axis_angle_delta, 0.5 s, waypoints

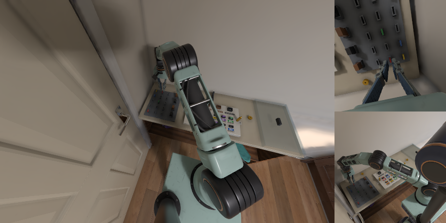R 571 368 67, 0 0 -100, -3 100 0, 14. Base. Camera -13 155 701, 52 15 -84, 28 -96 0

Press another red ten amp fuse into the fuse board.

position: -0.1 0.0 -2.4
base: 0.0 0.0 0.0
